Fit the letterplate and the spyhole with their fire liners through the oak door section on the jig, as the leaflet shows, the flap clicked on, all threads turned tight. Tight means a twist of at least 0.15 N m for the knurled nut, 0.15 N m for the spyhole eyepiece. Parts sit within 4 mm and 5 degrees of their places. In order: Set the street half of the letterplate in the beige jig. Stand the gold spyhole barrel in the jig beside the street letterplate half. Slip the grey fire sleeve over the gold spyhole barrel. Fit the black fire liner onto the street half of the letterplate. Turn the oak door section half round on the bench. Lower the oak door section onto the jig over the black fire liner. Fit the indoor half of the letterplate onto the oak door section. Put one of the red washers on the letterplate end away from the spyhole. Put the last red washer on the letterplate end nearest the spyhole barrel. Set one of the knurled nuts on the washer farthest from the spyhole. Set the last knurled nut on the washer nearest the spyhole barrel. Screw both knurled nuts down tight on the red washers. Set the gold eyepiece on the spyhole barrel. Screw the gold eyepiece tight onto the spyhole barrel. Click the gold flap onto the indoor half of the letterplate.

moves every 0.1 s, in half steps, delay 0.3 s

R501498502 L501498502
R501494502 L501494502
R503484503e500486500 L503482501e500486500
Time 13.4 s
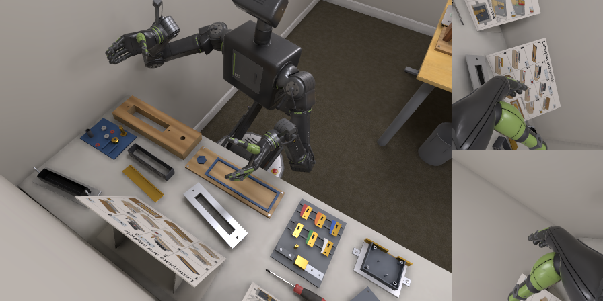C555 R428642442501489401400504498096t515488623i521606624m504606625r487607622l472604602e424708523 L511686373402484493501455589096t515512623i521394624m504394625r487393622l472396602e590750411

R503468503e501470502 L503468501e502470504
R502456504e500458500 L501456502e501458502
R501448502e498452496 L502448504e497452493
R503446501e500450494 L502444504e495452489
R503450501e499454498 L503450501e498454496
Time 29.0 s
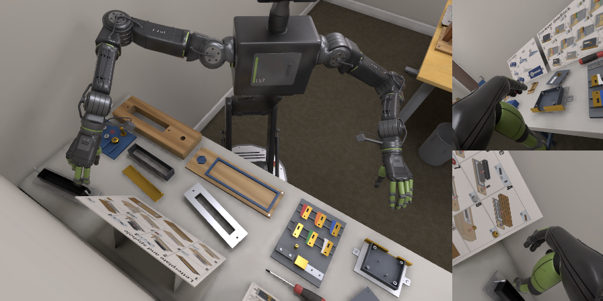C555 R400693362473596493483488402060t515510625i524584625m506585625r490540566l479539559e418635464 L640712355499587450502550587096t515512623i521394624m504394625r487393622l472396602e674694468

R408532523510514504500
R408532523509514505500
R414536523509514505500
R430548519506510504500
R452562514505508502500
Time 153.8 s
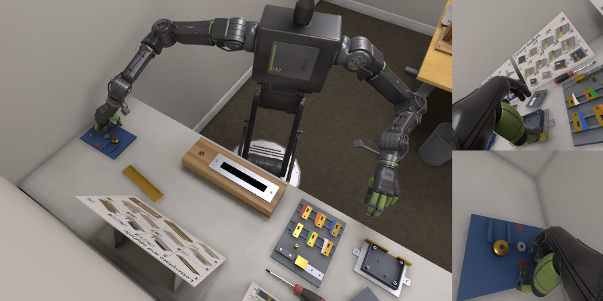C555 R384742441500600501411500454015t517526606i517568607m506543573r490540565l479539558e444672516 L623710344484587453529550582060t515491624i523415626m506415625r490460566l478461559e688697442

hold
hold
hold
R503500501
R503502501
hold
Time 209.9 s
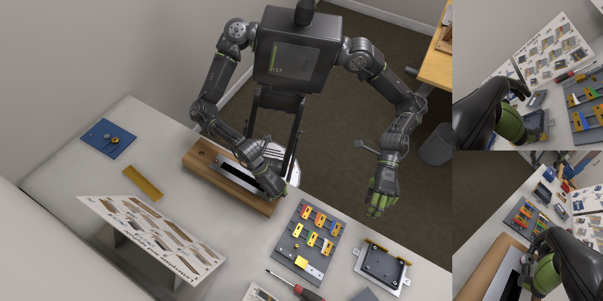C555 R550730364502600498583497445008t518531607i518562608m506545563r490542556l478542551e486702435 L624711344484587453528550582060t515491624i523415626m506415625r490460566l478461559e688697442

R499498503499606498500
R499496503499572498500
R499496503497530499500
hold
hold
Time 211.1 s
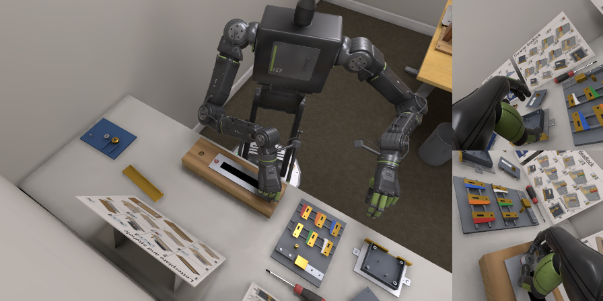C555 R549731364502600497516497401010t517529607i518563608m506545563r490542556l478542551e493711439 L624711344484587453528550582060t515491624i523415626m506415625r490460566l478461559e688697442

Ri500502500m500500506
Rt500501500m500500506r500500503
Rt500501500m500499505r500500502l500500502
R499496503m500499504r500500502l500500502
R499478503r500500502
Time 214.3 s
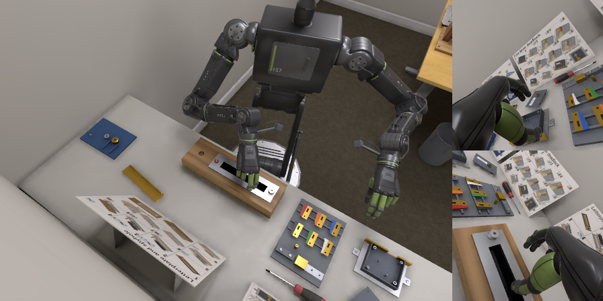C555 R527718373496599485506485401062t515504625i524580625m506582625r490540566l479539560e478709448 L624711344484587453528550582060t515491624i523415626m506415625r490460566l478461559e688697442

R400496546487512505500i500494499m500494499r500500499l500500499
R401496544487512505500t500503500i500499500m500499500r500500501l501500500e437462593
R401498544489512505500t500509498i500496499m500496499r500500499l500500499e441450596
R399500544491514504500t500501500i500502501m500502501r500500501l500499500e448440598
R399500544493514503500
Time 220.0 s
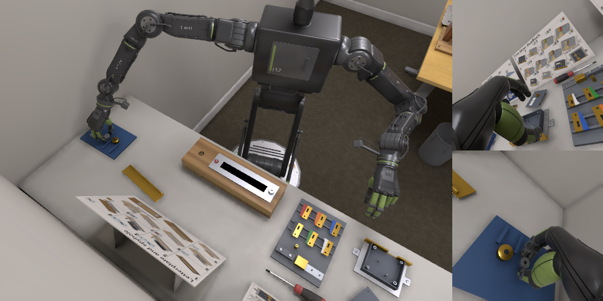C555 R382743433500600500445500416018t515528624i524559626m507562625r490540566l478539559e439645489 L623711344484587453529550582060t515491624i523415626m506415625r490460566l478461559e688697442

R503476501t501512496i499495498m500493497r500500497l501500497
R502466499t500511497r500500497
R503460501r500500497l500500498
R503468501r500500497l500500498
R503484501
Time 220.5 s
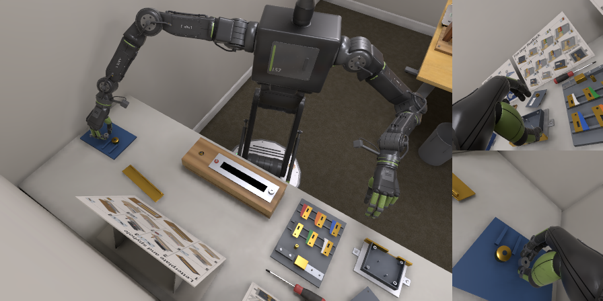C555 R382739433500600500445500416014t516531624i523560625m506560626r490540562l479539556e439642489 L623711344484587453529550582060t515491624i523415626m506415625r490460566l478461559e688697442

Ri500496499r500501497l500501498
hold
hold
Rr499501498l500501499
R503496503
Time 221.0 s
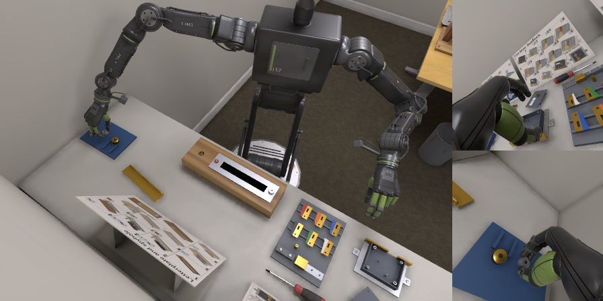C555 R382736433500600500445500416014t515531624i524560625m506560626r491541558l479540553e440639489 L623711344484587453529550582060t515491624i523415626m506415625r490460566l478461559e688697442

R505496502
Rr500502499l500501499
hold
R503496501
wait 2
Re498506512
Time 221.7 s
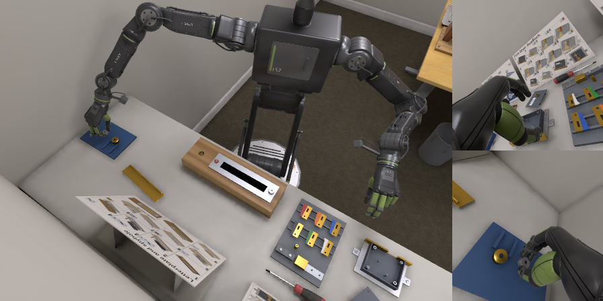C555 R382735433500600500445500416014t515531624i524560625m506560626r490543556l478542551e440639489 L623711344484587453529550582060t515491624i523415626m506415625r490460566l478461559e688697442

Re497512519
Re498512520
Re496514517
Re499512518
R504498500e498516520
Re498518520
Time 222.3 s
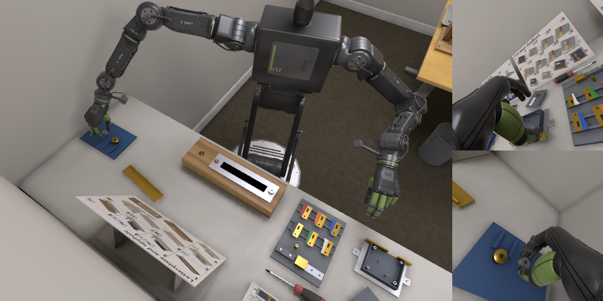C555 R382735433500600500445500416014t515531624i524560625m506560626r490543556l478542551e439641492 L623710344484587453529550582060t515491624i523415626m506415625r490460566l478461559e688697442

Rm500492496e498520520
R503498501
Re500520520
R503498501500498500500e499528524
Re501528523
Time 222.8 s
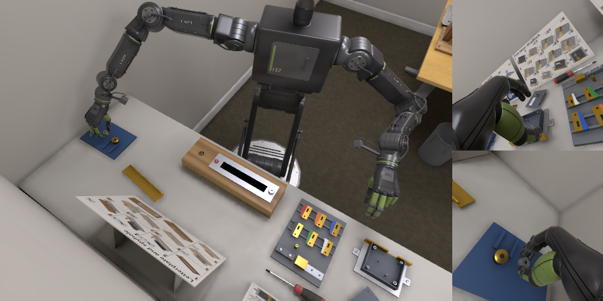C555 R382735433500600500445500416014t515531624i524559625m507560625r490543556l478542551e439645498 L623711344484587453529550582060t515491624i523415626m506415625r490460566l478461559e688697442

R503496501500500500500e502524521
Re503526518
hold
R503498501e501516508 Le501500502
R503498501e502514510
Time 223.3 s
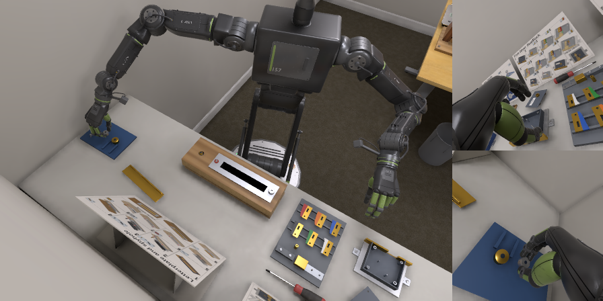C555 R382735433500600500445500416014t515531624i524559625m507560625r490543556l478542551e439651503 L623711344484587453529550582060t515491624i523415626m506415625r490460566l478461559e688697442

hold
hold
hold
hold
R516482496500492500500 L479496507502500499500t500491501i500508500m500508500
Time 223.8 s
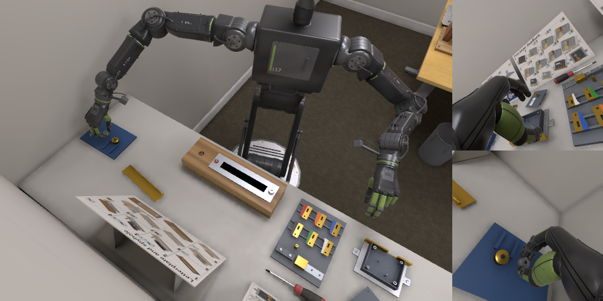C555 R382736433500600500445500416014t515531624i524559625m507560625r490543556l478542551e439655505 L623711344484587453529550582060t515491624i523415626m506415625r490460566l478461559e688697442

R533468491500484500500 L452494514506498500500t500488501i500511500m500512500
R554464484498476501500 L427492522508498499500t500490500i500511500m500511500
R573470478499468503500e506456510 L413492526510498498500t500491498i500504499m500504499
R579472476501464502500e507468512 L405492527512496497500t500498500i500503500m500502500
R581472475500464500500t500512496i499497499m499491496e505480511 L399494527514496496500t500491498i500506499m500505499r500500499l501500499
R581472475500464500500t500514496i499496499e505484513 L397496528516496496500t500502500i501500500m500500501r500500501l501500500
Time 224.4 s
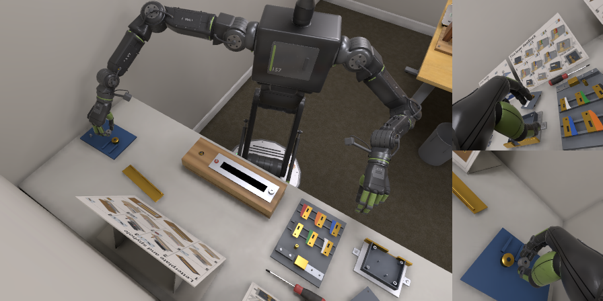C555 R389731431500600500455500411014t515531624i524559625m507560625r490543556l478542551e440648506 L614710347485589456528546584039t515480625i523426626m506426625r490460566l478461559e682702437

R581474475498462501500t500516495i499495499m499490495e503488507 L399498529517496495500i500499500m500499500r500500501
R581474477500462500500m499489495 L401504528519498494500t500505501
R581472477500464500500i499495498 L401506526522498495500
R583476476498464501500t500514496i499496499m499491496 L401512526526496494500
R582478474498464501500t501516495m500490495 L402516526527496491500
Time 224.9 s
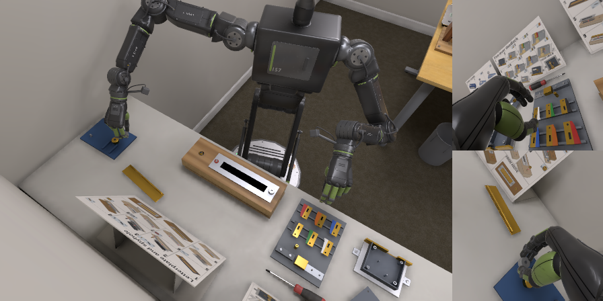C555 R410724424498600499488499401014t515531624i524559625m506560625r490543556l478542551e441641509 L586709354490594468526533591033t515476623i524429625m506428625r490460566l479461559e657712420

R581482475500464500500t500514496m500491496 L404518525527496491500e397484465
R581482475500462500500t500512497i500497499 L412518524526496494500e419468462
R581484475497462499500t500511497m499492496 L440522517517498495500e459470469
R582486474497464499500 L470524511510500498500e489480483
R585490475500464500500 L492516506e500492494
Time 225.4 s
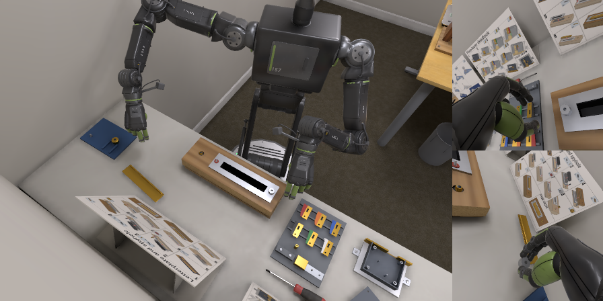C555 R432719418497600498522499402014t515531624i523559625m506560625r490543556l478542551e441641509 L559713362497600491525509596035t515478624i523428625m506428625r490460566l479461559e627711408

R583492476500464500500 Le501498497
R581494475498464501500 L503500501
R581494475498464501500
R581496475497464499500
R582498474497462499500
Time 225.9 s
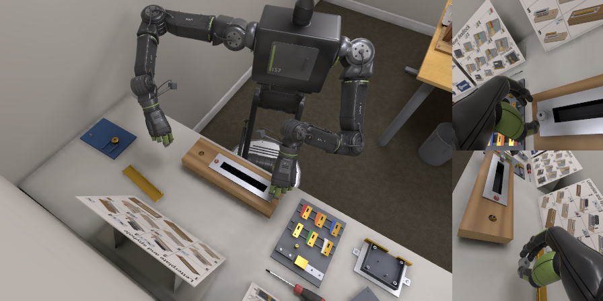C555 R454716411497600496554498416014t515530624i524559625m506560625r490543556l478542551e439655505 L550718365500600500524500597035t515478624i523428625m506428625r490460566l479461559e622706404

R583502476498462501500
R583502476498464501500
R581502477500464500500
R581502477500462500500
R581502475498464501500
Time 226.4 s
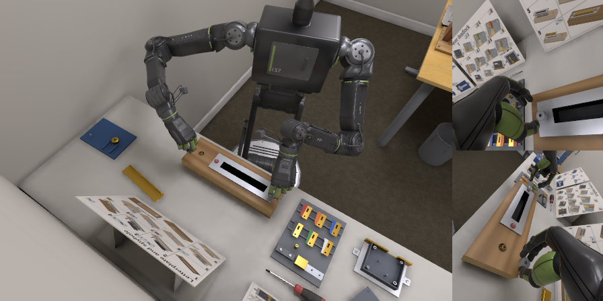C555 R475716404499600493580497440014t515530624i524559625m506560625r490543556l478542551e441678492 L550718365500600500525500597035t515478624i523428625m506428625r490460566l479461559e622706404

R578502478498466501500
R558512484498474501500
R537520491498484501500
R516514498
R505504502500498500500
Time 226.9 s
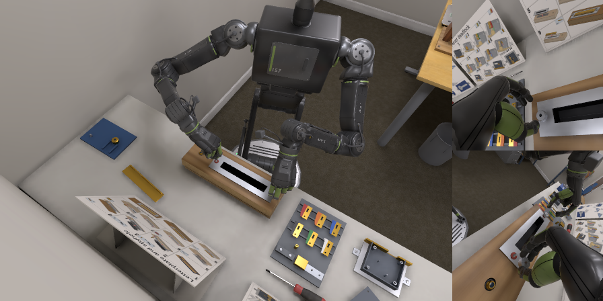C555 R496718397501600492595497470014t515530624i524559625m506560625r490543556l478542551e448690472 L550718365500600500524500597035t515478624i523428625m506428625r490460566l479461559e622706404

hold
R503496501
hold
hold
L504498500
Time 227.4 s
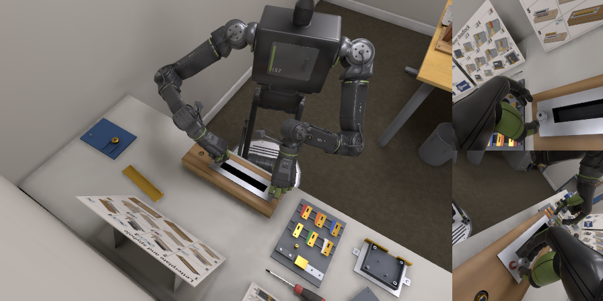C555 R500721396501600492597497477014t515530624i524559625m506560625r490543556l478542551e451692469 L550718365500600500525500597035t515478624i523428625m506428625r490460566l479461559e622706404

L506500500
L506500500
hold
hold
R502498504
R500504511
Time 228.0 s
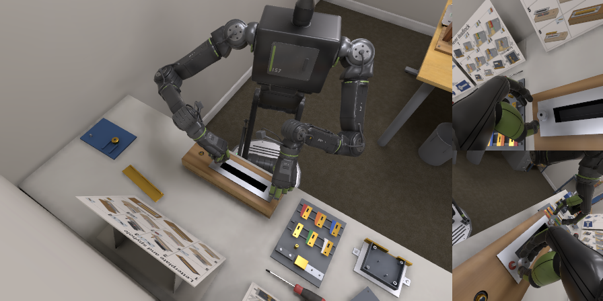C555 R500721396501600492597497477014t515530624i524559625m506560625r490543556l478542551e451692468 L551718364500600500524500597035t515478624i523428625m506428625r490460566l479461559e623706404

R500508515499500498500
R501510513
R502510506
R503508501
R503508501
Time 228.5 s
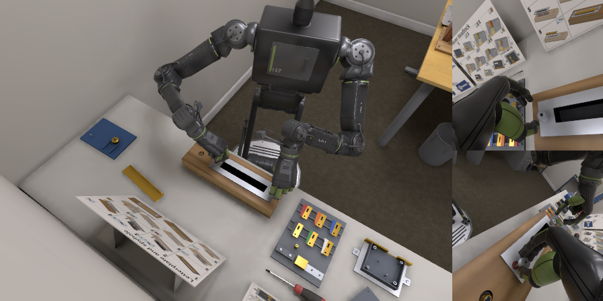C555 R500722398502600492597496477014t515530624i524559625m506560625r490543556l478542551e450692471 L551718364500600500524500597035t515478624i523428625m506428625r490460566l479461559e623706404

R503510503
R503512503500508500500t500514496i499497499
R503512501501546497500t501515496i499496499m500491497
R501508502501582493500t502517495i499496498m500490496
R503504503501578493500e496508552
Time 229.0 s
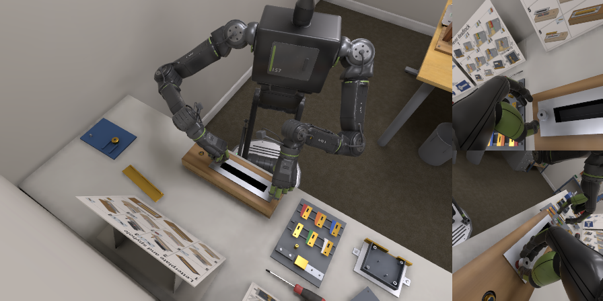C555 R500724398502600491597496477014t514530624i524558625m506559624r490543556l478542551e450693472 L551718364500600500525500597035t515478624i523428625m506428625r490460566l479461559e623706404

R504498500500558494500i499495498e509526533
R504498498500546496500t500516495e519536520
R506496500499542498500e548574512
R507496497499540498500e595620504
R504498498501528497500e586596499
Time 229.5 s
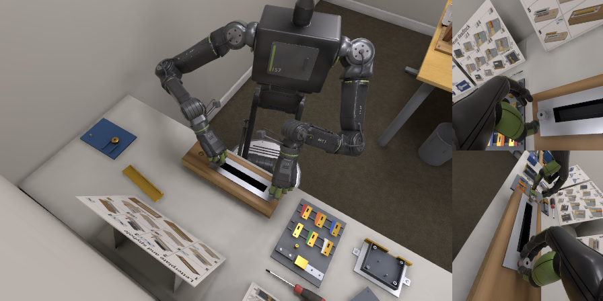C555 R500726398502600492568493427013t515531624i523558625m506560625r490543556l478542551e449695482 L550718364500600500525500597035t515478624i523428625m506428625r490460566l479461559e623706404

R503498501
hold
hold
Rt501514496i500498499m500493497e509508496 L495514509
Rt500505499i500499500m500497499 L491530515501500502500
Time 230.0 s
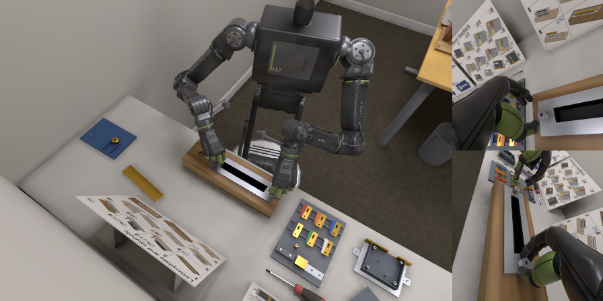C555 R500726398502600492548492413013t514530624i523557624m506559625r490543556l478542551e464714484 L551718364500600500524500597035t515478624i523428625m506428625r490460566l479461559e623706404

Rt500499500i500501500m500501500e509510496 L495536513
Rt500497500i500503500m500503500 L500530506
Rt500496500i500505500m500505500 L503518501
R505496502t500491500i500511501m500511500r500499502l500499501 L504504500
R517496510507500501500t500493500i500510501r500498506l501497503e515510483 L521498498
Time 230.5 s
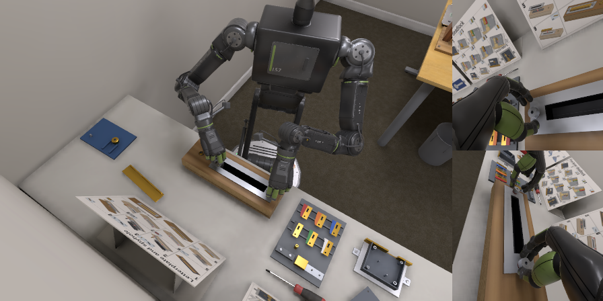C555 R500726398502600492549492413016t514528625i524559625m506561625r490543556l478542551e466715484 L549725366499600501524499597035t515478624i523428625m506428625r490460566l479461559e623709406

R528494521514500503500t501497500r500498504l501498506e537526469 L538498497
R517494530512496504500i500503500r500497504l500499504e529520486 L534498509
R493496529505490502500r500498504l500500502 L516496524
R472498512503488501500t500501500l500500502 L487498527
R460500488500488500500 L463498520
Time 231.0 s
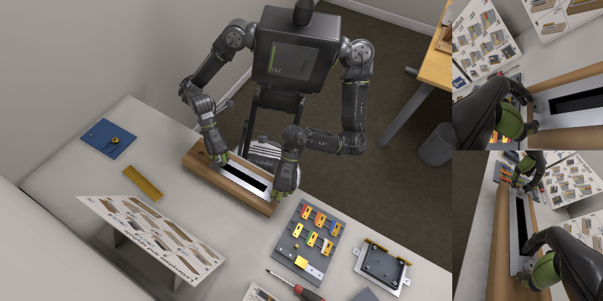C555 R503726400501600499549498413036t515521625i524570625m506572625r490541560l479540555e470718480 L554726366499600501524500597035t515478624i523428625m506428625r490460566l479461559e627710407

R454500474500490500500m500498500r500500502 L448498515i501503500e462486488
R458500468500490500500r500501502l500500502 L446498512i501506499e467476479
R489498459500490500500m500496500 L461498484i501506499e476476478
R525498457501488502500m500499500 L480498456i500501500m501505500e483480481
R544496481499488503500l501499501 L512496456m500502500e506488489
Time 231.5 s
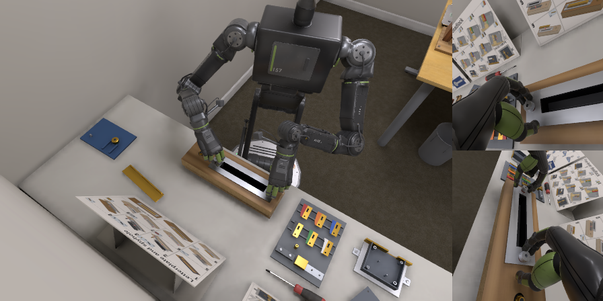C555 R496726399501600500558500419037t515522625i525575626m506573625r490539565l478540558e468716480 L548726370499600500524500597038t515478624i524427626m506424626r490460566l479461559e624710407

R547496513498488501500m500501500 L538496476e529496497
R544496533500488500500 L550498490i500499500m500499500
R537498541499488498500 L552498495t496499500m500499500
R506498545499488498500t505504500 L545500520500498500500t492496500
R468500544500488500500 L525500548t495495499
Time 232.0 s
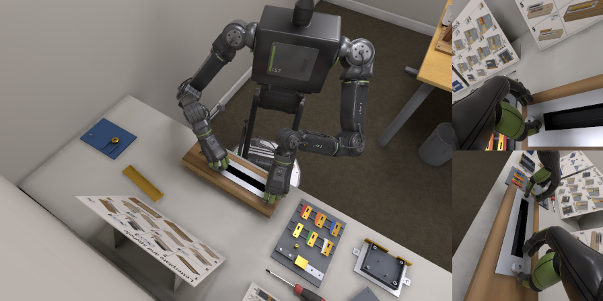C555 R501726395500600500567500426038t511519625i524572625m506572626r490540566l479539560e469716472 L547726363499600501525499597036t521480624i524429625m506429625r490460566l479461559e623706404

R454500515500490500500t500501500 L491500545t499499500
R460498482500490500500 L463498526t501500500
R463498463502488499500 L450498516
R470500459501488502500m499496499 L448498511i500506499e463482483
R505498459499490503500 L461498484i500505500e479468472
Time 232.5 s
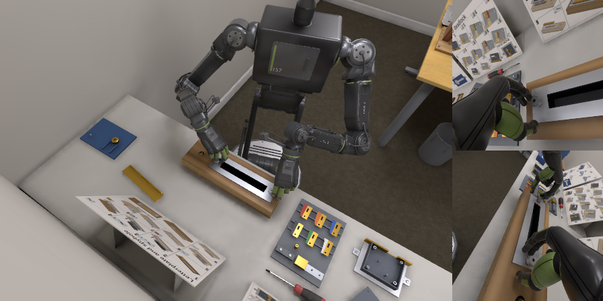C555 R499726402501600499575499434036t515522625i524572625m507574626r490540566l479539560e466715480 L553726369499600500523500597037t514478624i523424626m506428625r490460566l479461559e629709406

R538496467500490500500 L480496456i500501500m501505499e487470475
R547496493500488500500 L513496458m500502500e510484487
R540498524498488501500 L538498476
R535498542498488501500 L551498487m500499500
R526498547500488500500t504501500 L552498495
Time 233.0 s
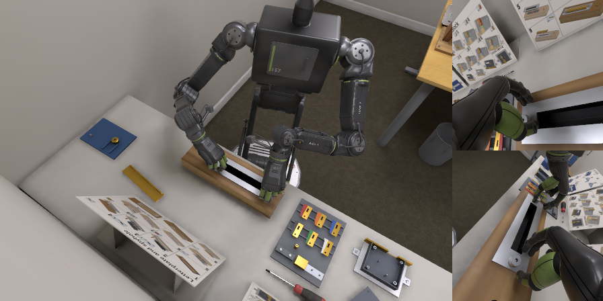C555 R500726393501600500582500443035t515522625i524572625m506572625r490540566l479539560e467713468 L544726364499600501524499597034t515478624i524429625m506429625r490460566l479461559e622704401

R494498544502488499500 L545498520t493496499
R459498532502488499500 L524498546t496496499
R451498503500490500500 L491500545t500499500
R465500473500490500500 L463500526
R475498456500488500500 L450498516
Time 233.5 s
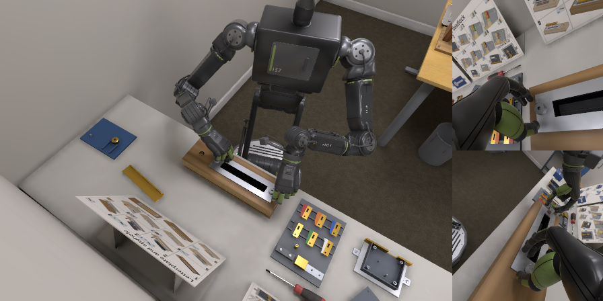C555 R501726403500600500588500453036t515521625i524572625m506572625r490540566l479539560e464712475 L555726367499600501524499597035t514478624i524428625m506428625r490460566l479461559e632706404

R483498453501488502500 L448498511
R514498462501490502500 L461498484i500505500m500503500
R546498476500490500500 L480498456i500501500
R550496505498488501500e521512483 L511496459e510484487
R534496534498488501500 L538496477i500499500
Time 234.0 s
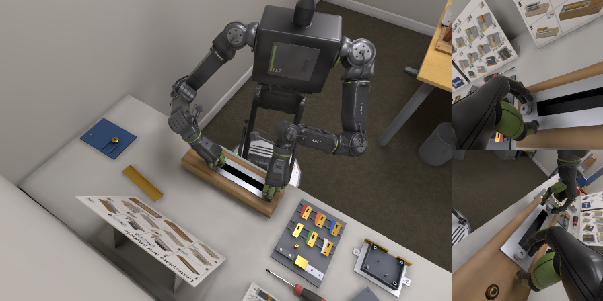C555 R495726394500600500592500462036t515521625i524573626m506572625r490540566l479539560e464709468 L545726370499600501524499597036t515478624i524428625m506426626r490460566l479461559e624706404

R523496549500488500500 L552498489
R511498552500488500500 L552498495m500499500
R482498540500488500500t504505500e474488531 L543500521t492496499
R452498520502490499500t501502500e466476523 L525500548t496496499
R455500491502490499500e475470493 L491500545t500499500
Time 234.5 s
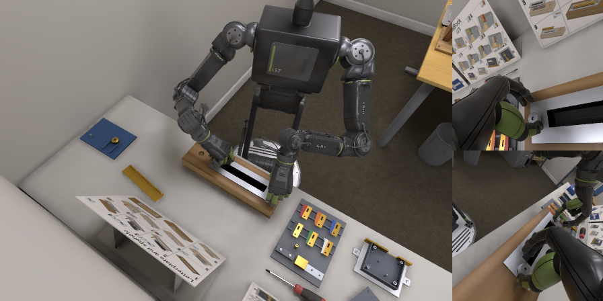C555 R503726400500600500596500473038t514519625i524572625m506572625r490540566l479539560e467711466 L550726363499600501524499597039t520483625i524428625m506429626r490460566l479461559e626704402

R475500465500488500500e486470467 L464498524
R488498451500488500500 L450498516
R495498452501490502500 L450498510i500506499
R525498468499490503500 L461498484i500505499m501502499
R552496489498488501500 L478498457i500501500m501505499
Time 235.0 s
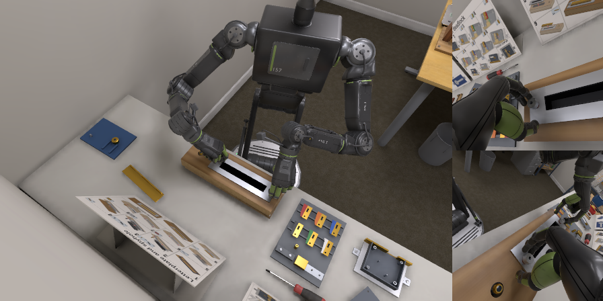C555 R496726397501600501599499485037t516522625i524574626m506574626r490540566l479539560e461705465 L549726370499600501523500597038t515478624i524425626m506426626r490460566l479461559e626706404

R546496517498488501500e503500497 L511496459m500502500
R523496540498488501500e479490522 L538496477
R508498551500488500500e475492532 L550498490m500499500
R500500552502488499500 L552498495
R475498532502490499500 L543498521t492496499
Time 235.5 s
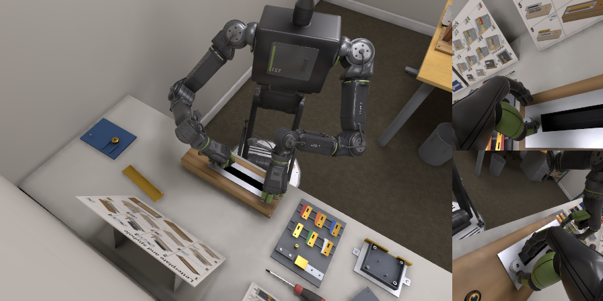C555 R503726395500600500600500494036t513521625i524572625m506572625r490540566l479539560e464704459 L545727363499600501524499597035t517479625i524429625m506429625r490460566l479461559e622704402

R448498505500490500500e478476509 L525500548t496496499e524508510
R458498478500488500500e484470483 L491502545t499499500
R486498460500488500500e504478457 L464498524t501500500
R501498450500488500500e520488444 L450498516
R509498453500488500500e519484447 L451498512
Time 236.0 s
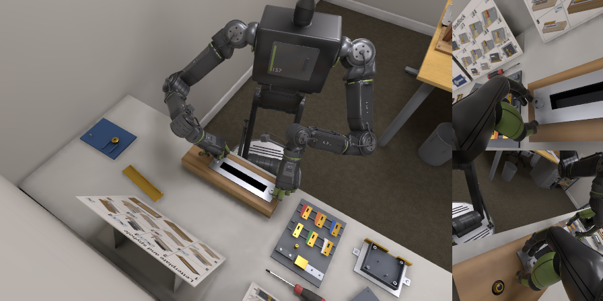C555 R496726402500600500600500505035t515522625i524572625m506572625r490540566l479539560e457701466 L555727368499600501524500597035t514478624i524428626m506428625r490460566l479461559e632706404

R535498475498490501500m500497499e511484463 L461498484i500504499
R555498503498490501500 L478498457i500501500m500505499
R540498529498488501500 L511496459m500502500
R512496545500488500500 L538496477i500499500
R495496550500490500500m500501501 L549496488
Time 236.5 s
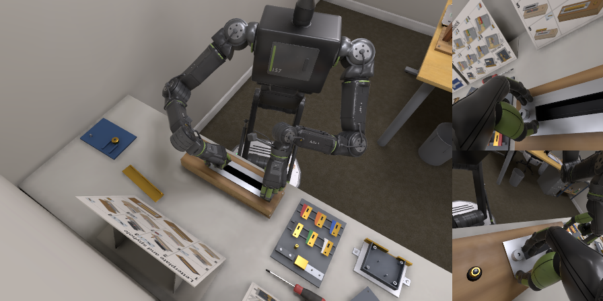C555 R500726393501600500599499517035t515522625i524572625m506571625r490540566l479539560e460696454 L544727367499600501524499597035t515478624i524429625m506427625r490460566l479461559e622705403

R488498548500490500500 L552498495
R466498523500488500500t503504499e478478516 L543500521t493495500
R449498491502488499500e482468494 L525500548
R465498469503488501500e498470468 L493500544t499499500
R498500460501488502500t500499500e512478452 L464498524t501500500m500499500
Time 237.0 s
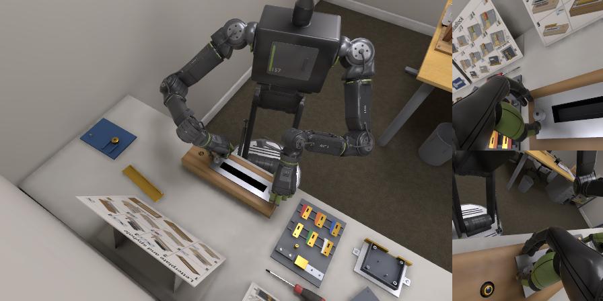C555 R501726403500600499596500527036t515522625i524572625m506572626r490540566l479539560e457696460 L553726363499600501524499597036t516480624i524428625m506429625r490460566l479461559e629704402

R517498452498488501500m499498499e523484445 L449498517
R523498456498490501500m499495498e524484449 L449498513i501506500
R539496484498490501500m499495498e515486468 L461498484m501503499
R553496517498490501500i499495499m500499500 L479498455i500501500m500505499
R533498538500488500500 L511496459
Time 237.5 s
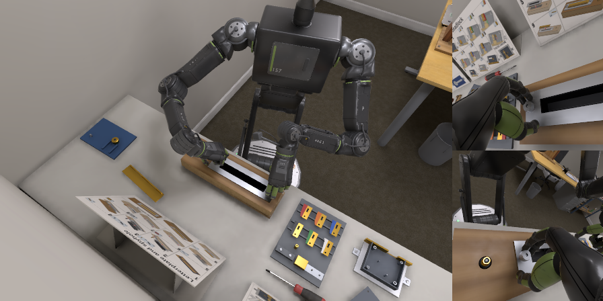C555 R498726393501600500592499539038t515522624i525576626m506572625r490540566l479539560e458689450 L546727370499600501523499597037t515478625i524428625m506424626r490460566l479461559e624706403

R501498545500488500500 L539496479
R483496546500488500500i500501500 L550498490
R478498546502490499500t504503500 L550500490t495499499m500499500
R488498529502494499500t503505500 L535498490t492496499
Rt501502500 L515498494t495496499
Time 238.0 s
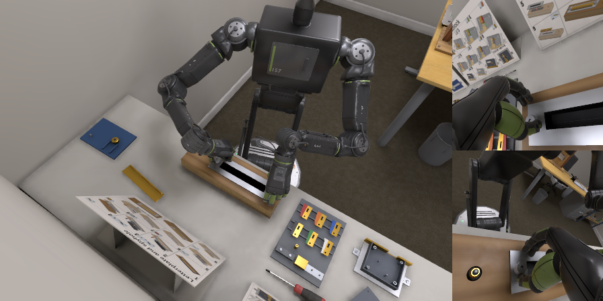C555 R503726400500600500588500548039t512518624i524571625m506572625r490540566l479539560e457689451 L547727363499600501524499597037t521480625i524429625m506429625r490460566l479461559e624704402

Lt500499500
Rt500499500
hold
hold
R502498504 L502496504
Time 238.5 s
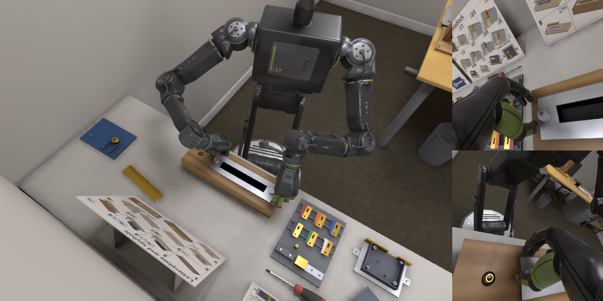C555 R500726404500600500586499551035t516522624i524572625m506572625r490540566l479539560e454688456 L553727361499600501524499597035t514478624i524429625m506428625r490460566l479461559e630704403

R502498504 L500496504
hold
hold
hold
R476498484 L511498530
